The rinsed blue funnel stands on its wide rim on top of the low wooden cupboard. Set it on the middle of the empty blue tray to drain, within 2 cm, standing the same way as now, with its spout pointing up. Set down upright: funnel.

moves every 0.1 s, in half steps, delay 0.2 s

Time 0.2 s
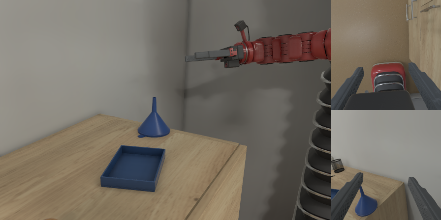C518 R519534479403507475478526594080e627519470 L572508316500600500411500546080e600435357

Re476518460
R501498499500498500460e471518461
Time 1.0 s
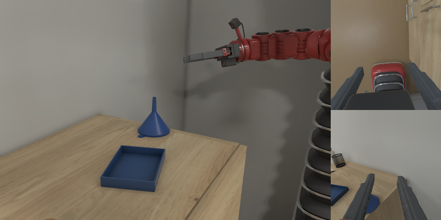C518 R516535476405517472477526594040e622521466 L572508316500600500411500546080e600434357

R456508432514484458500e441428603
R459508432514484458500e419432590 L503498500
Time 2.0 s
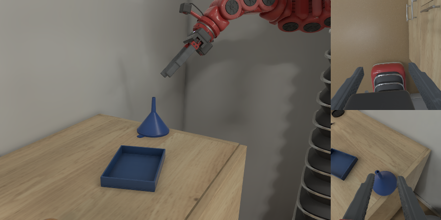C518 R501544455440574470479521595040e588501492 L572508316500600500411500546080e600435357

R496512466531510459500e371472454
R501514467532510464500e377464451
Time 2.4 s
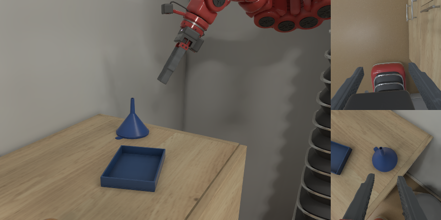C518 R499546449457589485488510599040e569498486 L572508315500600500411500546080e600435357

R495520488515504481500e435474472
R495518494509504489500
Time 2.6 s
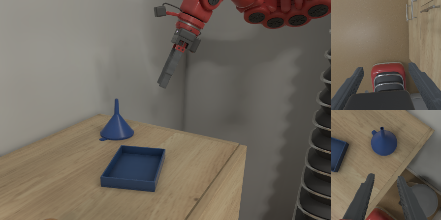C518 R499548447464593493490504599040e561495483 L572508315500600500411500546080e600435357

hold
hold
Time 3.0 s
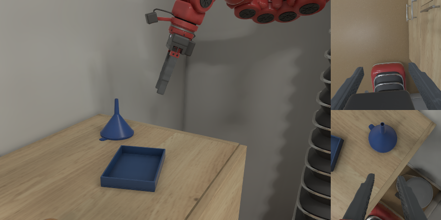C518 R498551446468595497492500600040e557493481 L572508316500600500411500546080e600434357

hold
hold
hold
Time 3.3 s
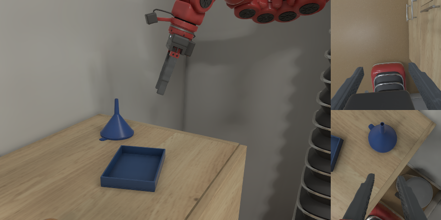C518 R498551446468595497492500600040e557493481 L572508315500600500411500546080e600434357

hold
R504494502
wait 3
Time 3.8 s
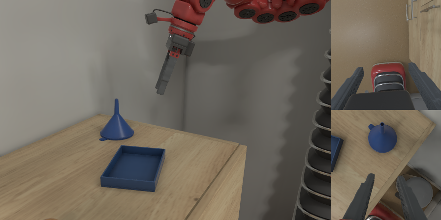C518 R498551447468595497492500600040e557493481 L572508316500600500411500546080e600434357

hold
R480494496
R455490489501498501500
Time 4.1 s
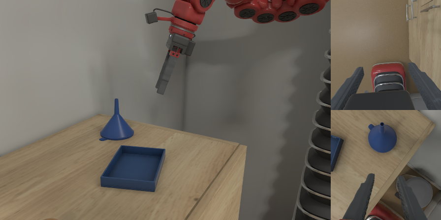C518 R498551447468595497492500600040e557493481 L572508316500600500411500546080e600434357

R419486478
R395484472500496503500
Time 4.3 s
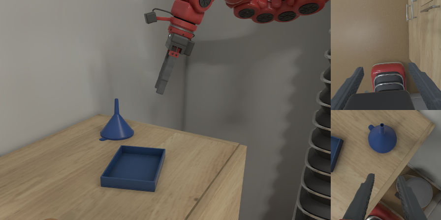C518 R495550446468595497492500600040e555492480 L572508316500600500411500546080e600434357

R394490471500496503500
R408500474500496503500
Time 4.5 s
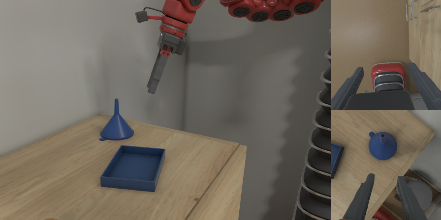C518 R488550444468595497491500600040e549491476 L572508316500600500411500546080e600434357

R437506483
R464510492
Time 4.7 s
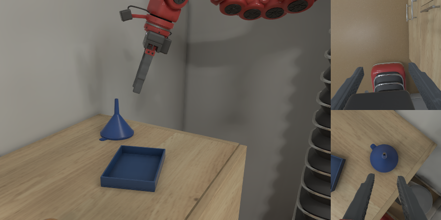C518 R479549442468595496490501599040e543490472 L572508315500600500411500546080e600434357

hold
R493500498501498504500
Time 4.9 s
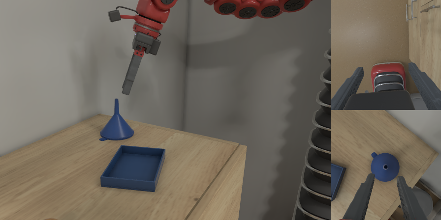C518 R476551441468595496489500599040e540490469 L572508315500600500411500546080e600435357

hold
hold
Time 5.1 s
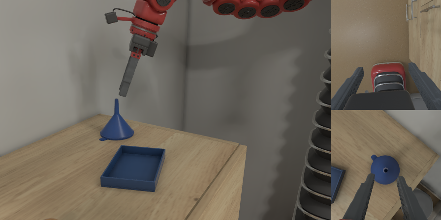C518 R475551441468595496489500599040e540490469 L572508316500600500411500546080e600435357

hold
R497516500
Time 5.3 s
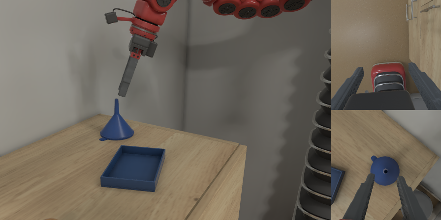C518 R474551441467594496488500599040e540490469 L572508316500600500411500546080e600434357

R489534499
R485550498
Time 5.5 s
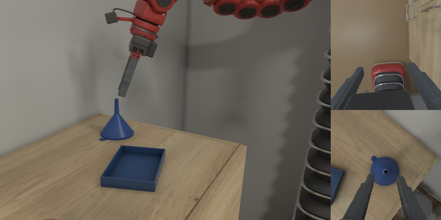C518 R474552441466594496488500599040e540491468 L572508315500600500411500546080e600434357

R483556499500502500500
R485546498
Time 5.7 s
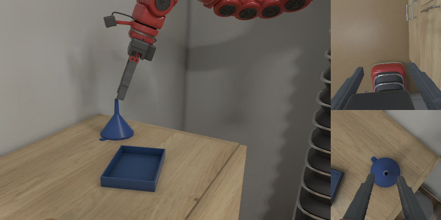C518 R473556440467594496488500599040e540492467 L572508315500600500411500546080e600434357

R490536501
hold
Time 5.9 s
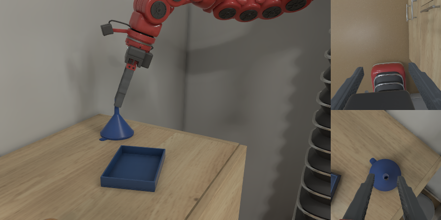C518 R471560440467594496489500599040e539494465 L572508315500600500411500546080e600434357

R499508501
hold
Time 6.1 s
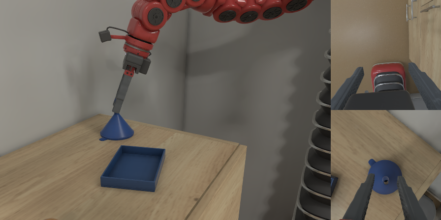C518 R470562440467594497489500599040e539495464 L572508316500600500411500546080e600434357

R503500500500500500470
R503498500
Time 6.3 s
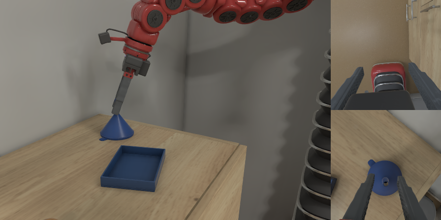C518 R470563440467594497489500599040e539495463 L572508316500600500411500546080e600434357

hold
hold
hold
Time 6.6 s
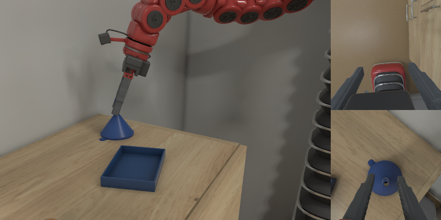C518 R470563440467594497489500599040e539495463 L572508316500600500411500546080e600434357

hold
hold
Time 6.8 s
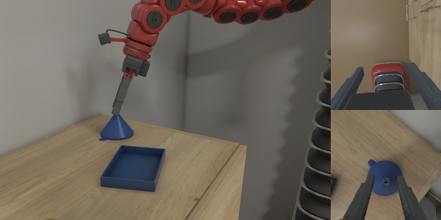C518 R470563440467594497489500599031e539495463 L572508315500600500411500546080e600434357

R501496501499500501496
hold
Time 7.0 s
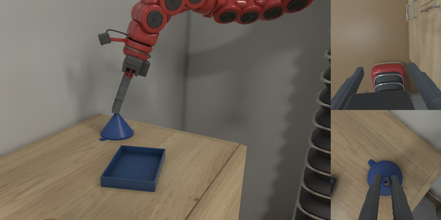C518 R470563440467594497489500599013e539495463 L572508315500600500411500546080e600434357

hold
hold
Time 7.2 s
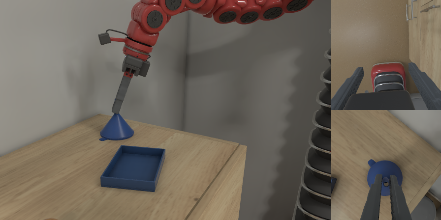C518 R470563440467594496489500599013e539495463 L572508316500600500411500546080e600434357

R504478496
R506458489500498500500e494488500
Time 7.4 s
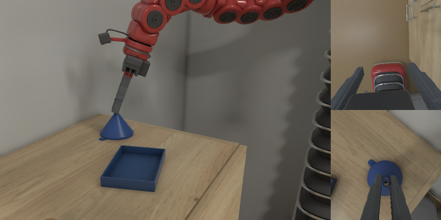C518 R470563440467594496489500599013e539495464 L572508315500600500411500546080e600434357

R513434467500490500500e492480494
R521422439500484500500
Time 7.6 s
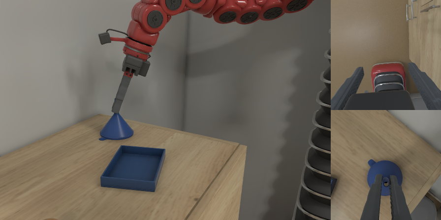C518 R470562440466594496489500599013e539495464 L572508316500600500411500546080e600435357

R533424407500476500500
R541436384500470500500
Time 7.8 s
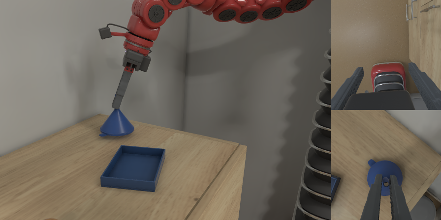C518 R471558439466594496488500599013e539494464 L572508316500600500411500546080e600435357

R549458366501466499500
R553476357499464499500
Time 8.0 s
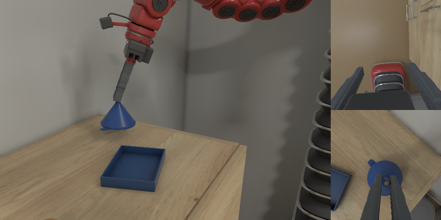C518 R473551430466594493481500598013e538491461 L572508316500600500411500546080e600434357

R554496356499464499500
R554512362499466499500
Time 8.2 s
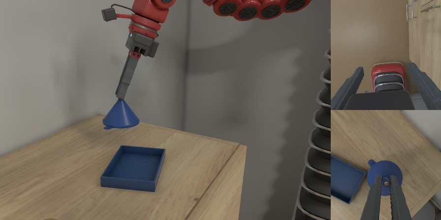C518 R476548423467594491474500597013e538491459 L572508315500600500411500546080e600434357

R546526382500474500500
R537534409500480500500
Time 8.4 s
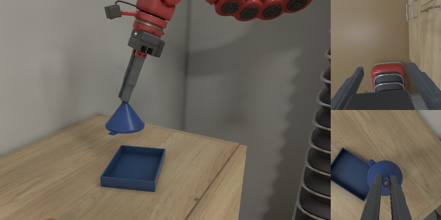C518 R481548408469594487463500593013e538491450 L572508315500600500411500546080e600434357

R523532442
R515524468
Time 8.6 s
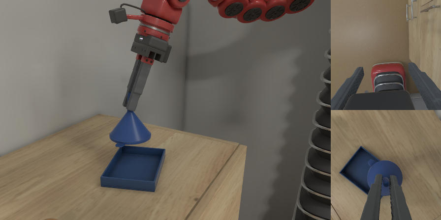C518 R484550399470594485456500590013e539493444 L572508315500600500411500546080e600434357

hold
hold
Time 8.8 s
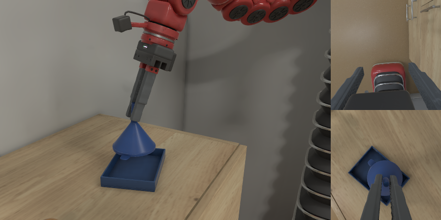C518 R486552395471594484453500589013e539493442 L572508315500600500411500546080e600434357

hold
R503498500
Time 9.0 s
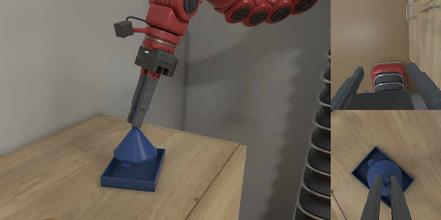C518 R486554393471594484453500588013e540494441 L572508316500600500411500546080e600434357

hold
hold
R504508499
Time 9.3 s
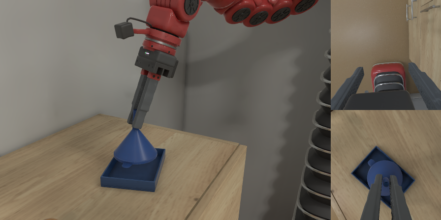C518 R486554393471594484453500588013e540494441 L572508315500600500411500546080e600434357

R504520499
R504530499
R506532500501500501500
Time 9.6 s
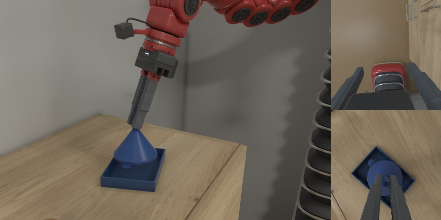C518 R486555393471594484453500588013e540495441 L572508315500600500411500546080e600434357

R503528500
R503522500
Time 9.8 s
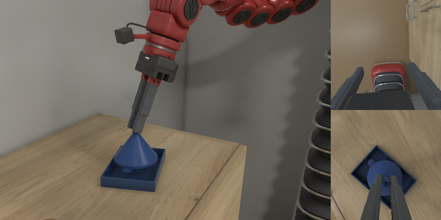C518 R486558393471594484453500588013e541496441 L572508315500600500411500546080e600434357

R501514499
R503510500
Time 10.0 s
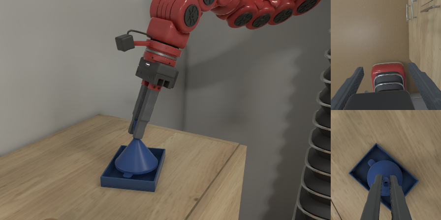C518 R487560393471594484453500588013e541497440 L572508315500600500411500546080e600434357

hold
hold
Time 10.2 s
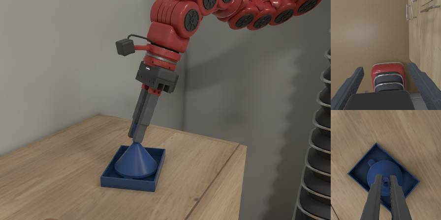C518 R486562393470594484453500588013e541498440 L572508315500600500411500546080e600434357

hold
R504500502500500500527
